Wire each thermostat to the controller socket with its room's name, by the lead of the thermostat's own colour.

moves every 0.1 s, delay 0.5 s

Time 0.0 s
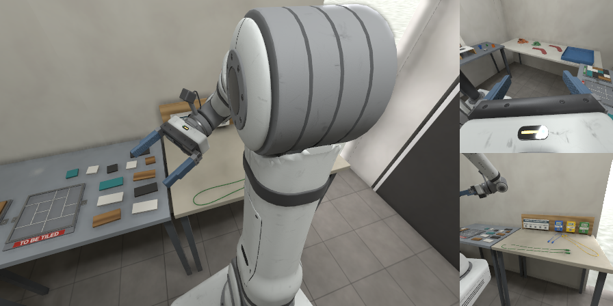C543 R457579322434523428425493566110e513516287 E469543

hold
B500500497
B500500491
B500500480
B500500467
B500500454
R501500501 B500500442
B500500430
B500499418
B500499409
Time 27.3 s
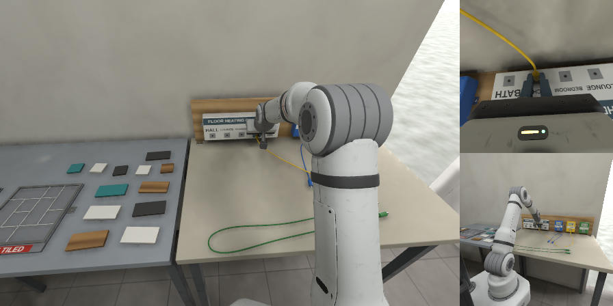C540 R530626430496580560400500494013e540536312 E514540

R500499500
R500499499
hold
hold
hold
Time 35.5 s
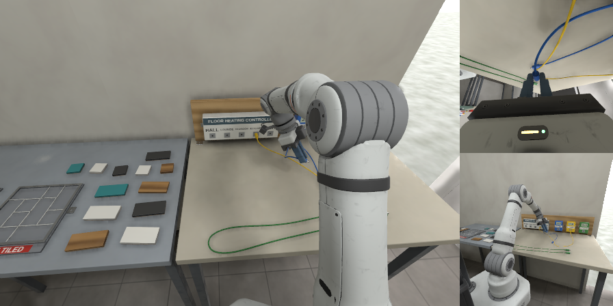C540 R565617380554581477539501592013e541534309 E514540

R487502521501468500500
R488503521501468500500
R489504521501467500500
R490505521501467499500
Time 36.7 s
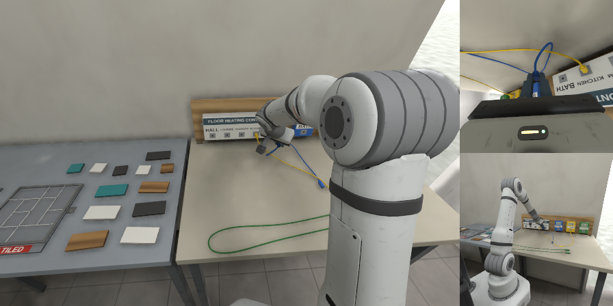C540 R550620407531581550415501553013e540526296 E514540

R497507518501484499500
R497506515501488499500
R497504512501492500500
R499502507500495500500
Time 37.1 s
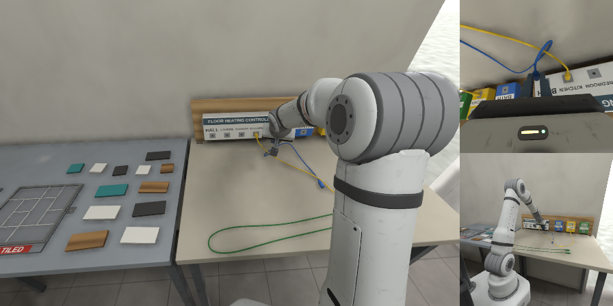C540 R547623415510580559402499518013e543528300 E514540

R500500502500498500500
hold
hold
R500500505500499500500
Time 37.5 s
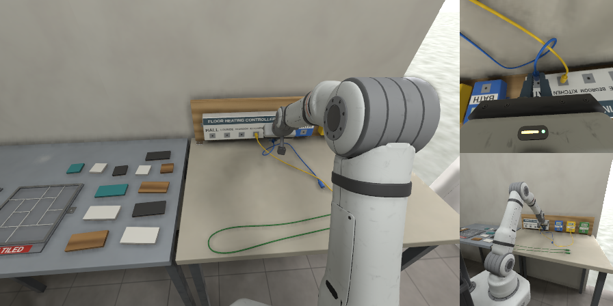C540 R546626422498579561400500498013e546531305 E514540

R500499509
R500499509500499500500
R500499507
R500499506
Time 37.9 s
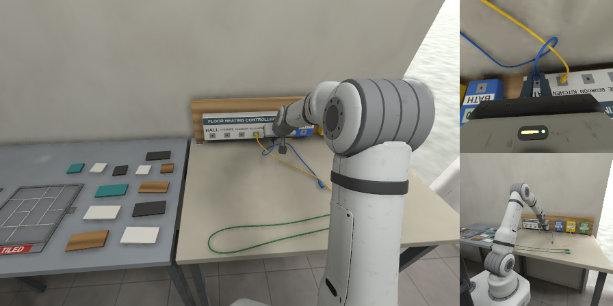C540 R546626423497579561400500495013e546532307 E514540

R500500507
R499500507
R499500507
R499499508
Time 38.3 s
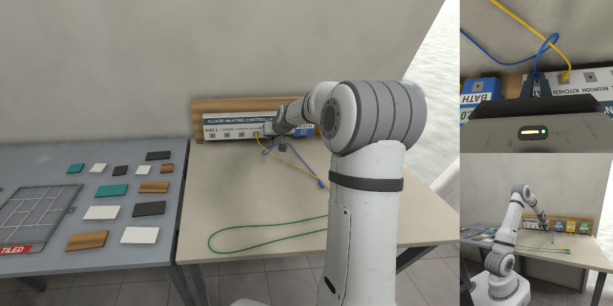C540 R546626426496579561400500493013e547534309 E514540

R499500510
R499500509
R499500507
hold
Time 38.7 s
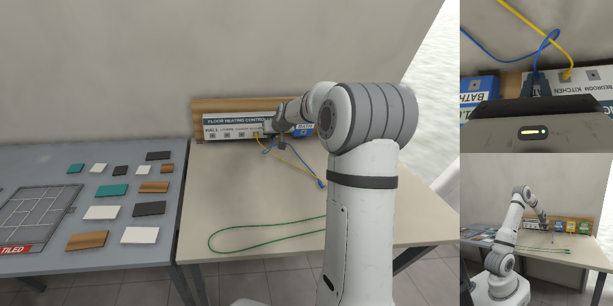C540 R546626429496579561400500493013e547535311 E514540

hold
R500500503
R500500500
R500500499
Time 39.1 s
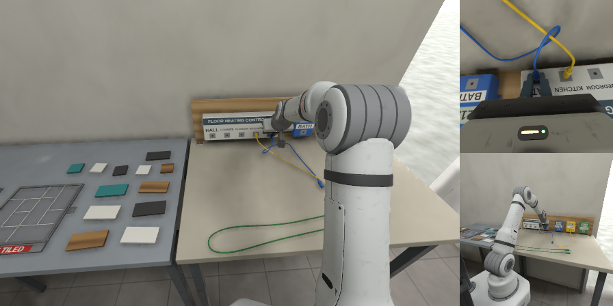C540 R546626431496580560400500493013e546536313 E514540

R500500498
hold
hold
hold
R500500498499500500516
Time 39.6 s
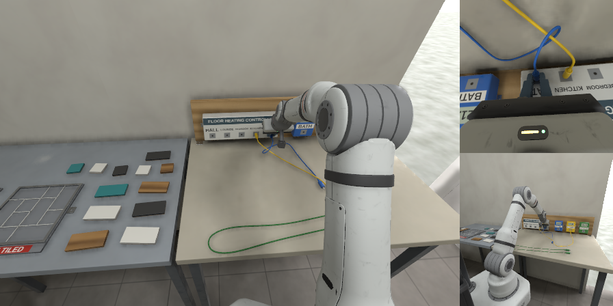C540 R546626431496579561400500493013e547536312 E514540

hold
R500499499
hold
R500498498500501500500
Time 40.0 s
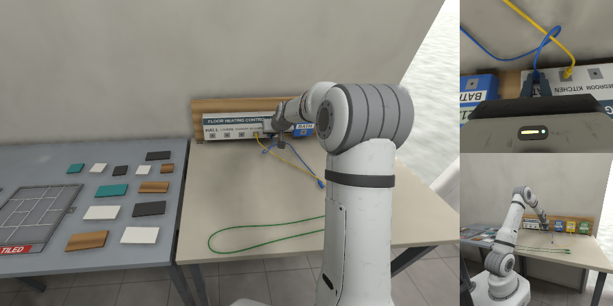C540 R546626431496579561400500493013e547536312 E514540

R501494494500504500500
R502490489500508500500
R504488485500513500500
R505487483499518500500
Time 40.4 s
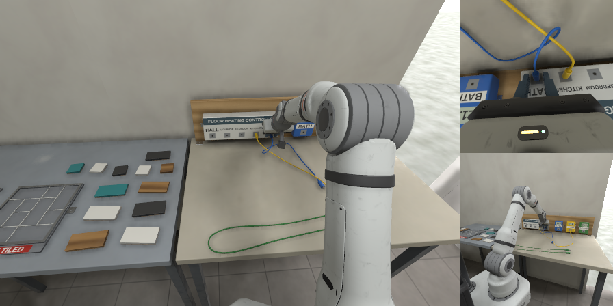C540 R546626430496580561400500493029e547536312 E514540

R505486482499521500500
R507485482499524500500
R509487481499527500500
R510488481499530501500
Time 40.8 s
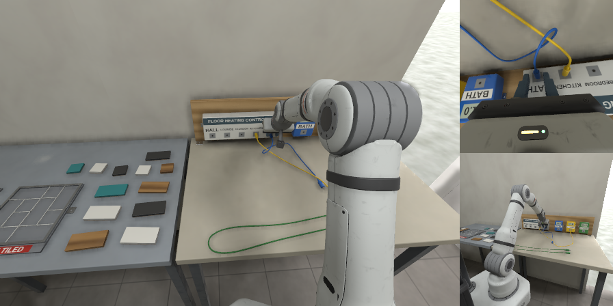C540 R546623427501579561400500501029e546534310 E514540

R510490481499532501500
R512490481499533501500
R513492480499533501500
R514493479499533501500
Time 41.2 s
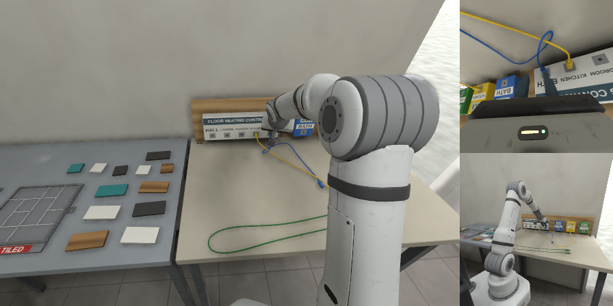C540 R549618420519580556405500532029e543530303 E514540

R514495479499532500500
R514496480499532500500
R515496481500533500500
R516498480500533500500
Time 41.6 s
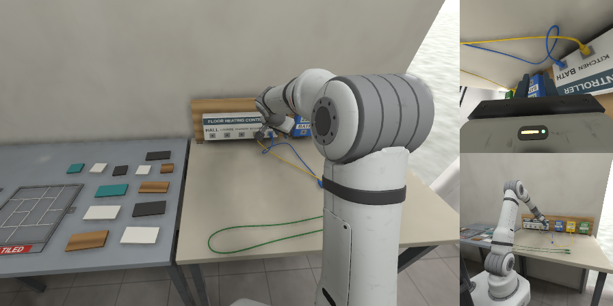C540 R553613412541581541429500571029e540529302 E514540

R517499480500532500500
R517501480499532500500
R517502481499532500500
R516504482499532499500
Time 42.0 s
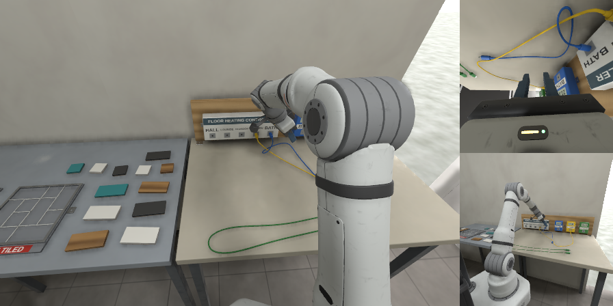C540 R560611403555582517469500595029e539531305 E514540

R517505481499533499500
R516507482499533499500
R516509482499532498500
R515510483499532498500
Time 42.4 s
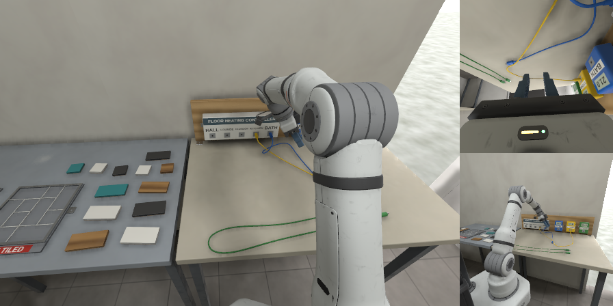C540 R566611395557582490516501599029e540535311 E514540

R514512484499532499500
R513515485499532500500
R512518485499531499500
R511520486498528499500
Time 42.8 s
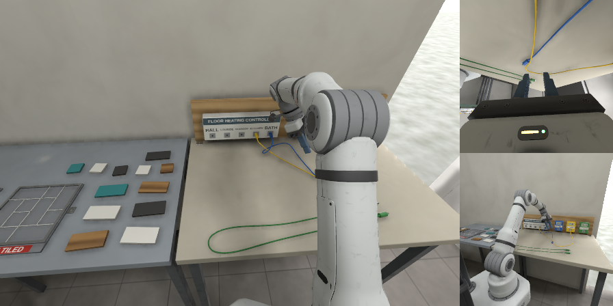C540 R573613387547581464560501580029e545540317 E514540

R509521487499524500500
R506519490499517500500
R503514492500510500500
R501510496500505500500
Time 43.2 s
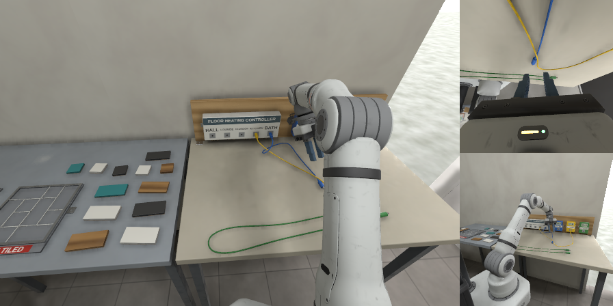C540 R579619380527579445589501545029e552545323 E514540

hold
hold
hold
hold
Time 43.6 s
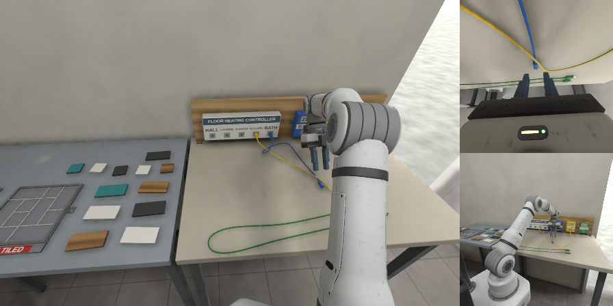C540 R582627376509578438599500515029e559549326 E514540

hold
R500500495500499500500
R500501489500498500500
R499504480500498500500
R498506475
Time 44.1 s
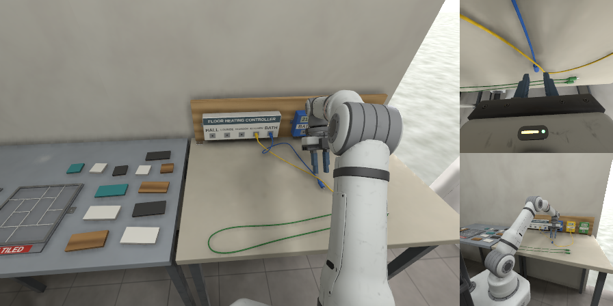C540 R582629375507578438599500512029e560550326 E514540

R499508474
R500510478
R500513485
R500513491
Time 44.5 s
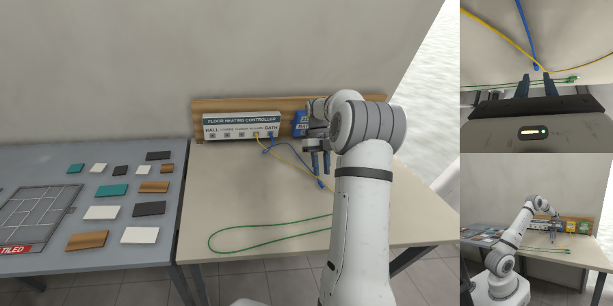C540 R582629372509578438599500514029e560548324 E514540

R500511496
R501508498
R503504501
R505501503
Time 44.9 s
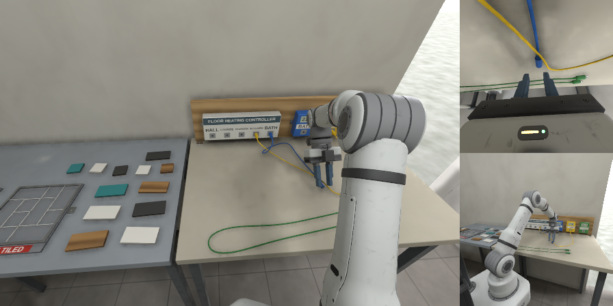C540 R582633362509578438599500515029e560542319 E514540

R504500506
R502500509
R500500513
R499500515
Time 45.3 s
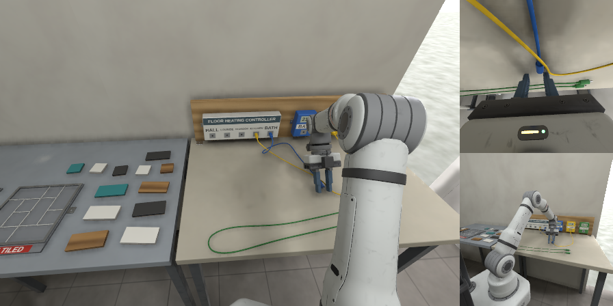C540 R582637360509578438599500515029e560542319 E514540

R498501512
R499500509
R499500505
hold
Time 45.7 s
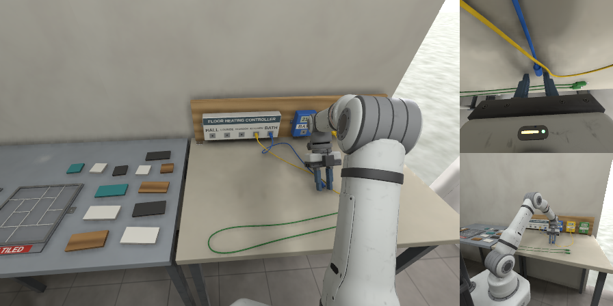C540 R584637363509578438599500515029e561544320 E514540

hold
hold
R500500499500500500471
hold
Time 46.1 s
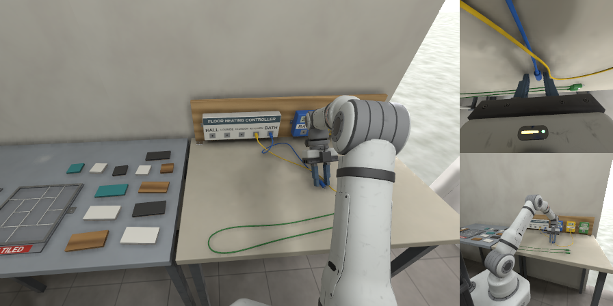C540 R583638368509578438599500515029e561547324 E514540

hold
hold
hold
hold
hold
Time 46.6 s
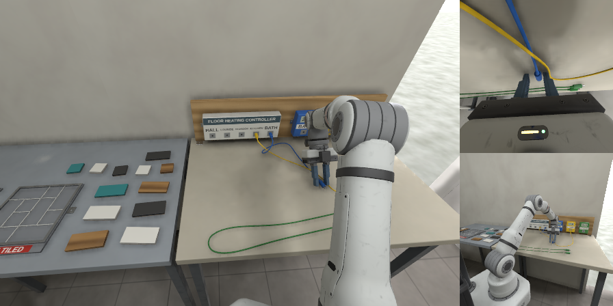C540 R583638368509578438599500515029e561548324 E514540

hold
R501494501500497500500
R501487502500493500500
R500480503501487500500
R500476504501480501500
R501474507501473501500
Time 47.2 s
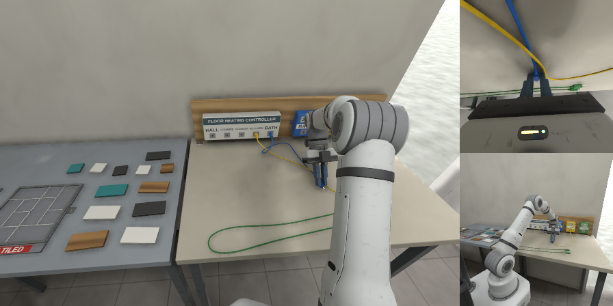C540 R583638368509578438599500515013e561548324 E514540

R501475509500469501500
R501478512500467501500
R501481515500467501500
R501485517501467502500
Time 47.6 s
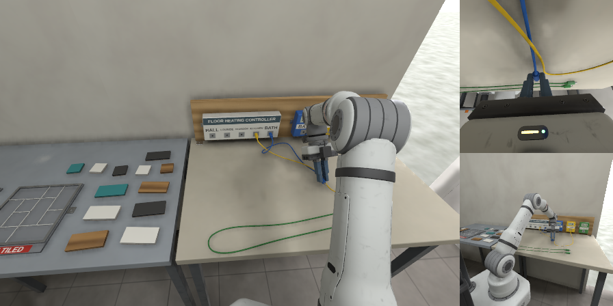C540 R583632369517578440596501528013e559546322 E514540

R501488519500466502500
R502490521500466501500
R501493523500466501500
R501496523500467501500
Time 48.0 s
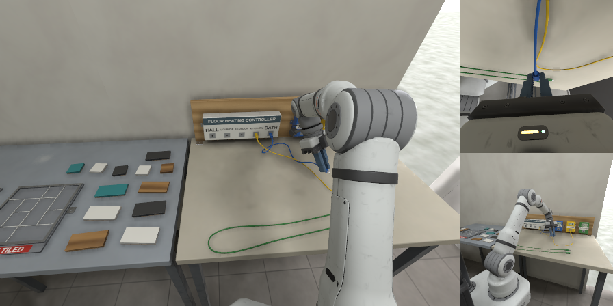C540 R584622374539579454574502567013e553539316 E514540

R501497524499467501500
R501500524499466500500
R500501524500466500500
R500502523500466500500
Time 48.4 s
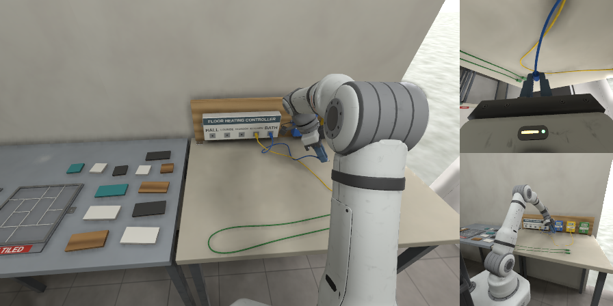C540 R585617382555581477533504594013e549534310 E514540

R500503524500466500500
R501504524500466499500
R500505523500467498500
R500505523500467498500
